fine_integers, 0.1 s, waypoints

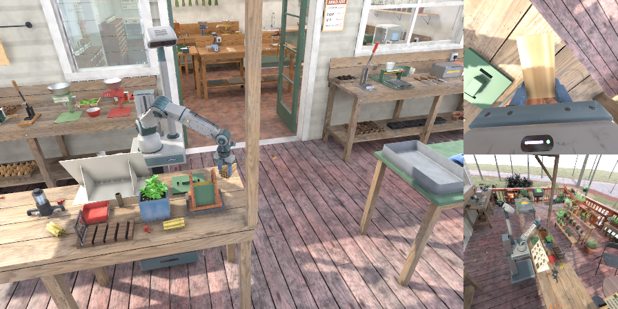R 482 425 133, -2 1 -100, 65 76 0, 50. Base. Camera 1790 224 1034, -85 16 -51, 20 98 -3
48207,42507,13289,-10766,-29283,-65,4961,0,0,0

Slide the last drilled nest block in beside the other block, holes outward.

47052,41752,13863,-13095,-28303,-62,3944,-8,1,11
